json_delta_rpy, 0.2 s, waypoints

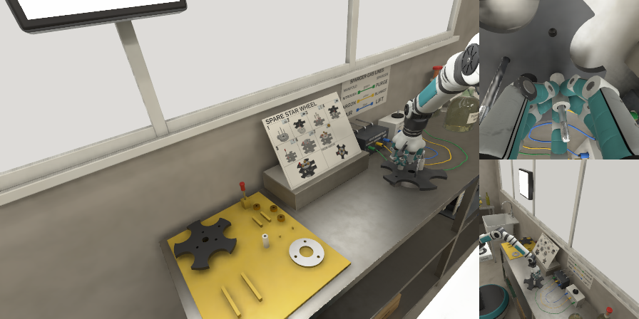R 519 -528 905, 17 -18 -97, 73 -64 24, 14, tips 0 -14 147, 15 -5 146, 9 14 147, -9 12 147, -14 -4 147. Base. Camera 105 424 1489, 78 -39 -48, -52 -84 -16

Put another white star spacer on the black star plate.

{"arm": {"position": {"x": 0.0, "y": -0.3, "z": -0.3}, "grip": 0.00, "thumb": {"thumb_x": 0.0, "thumb_y": 3.5, "thumb_z": -1.0}, "index": {"index_x": -4.0, "index_y": 1.4, "index_z": -2.0}, "middle": {"middle_x": -3.0, "middle_y": -4.0, "middle_z": -2.0}, "ring": {"ring_x": 3.0, "ring_y": -3.5, "ring_z": -2.0}, "little": {"little_x": 4.5, "little_y": 1.5, "little_z": -2.0}}, "base": {"forward": 0.0, "left": -0.1, "turn_left": 0.0}}
